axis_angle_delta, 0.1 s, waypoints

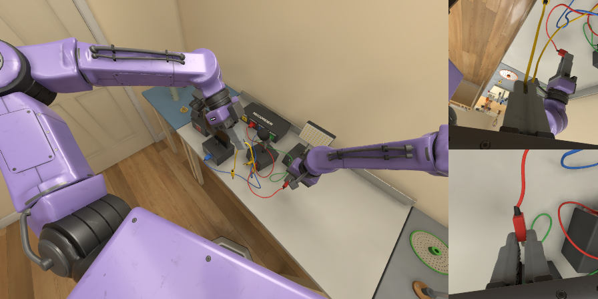R 468 -118 123, 8 16 -98, 28 94 18, 11. L 385 85 362, -23 -60 -76, 97 -17 -16, 3. Base. Camera 118 28 710, 54 22 -81, 38 -92 0

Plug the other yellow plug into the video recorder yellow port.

right position: -5.8 -0.5 -7.2; rotation: -0.82 0.39 0.41 7.4; gripper: 0.0
left position: 0.0 0.0 0.0; gripper: 0.0
base: 0.0 0.0 0.0
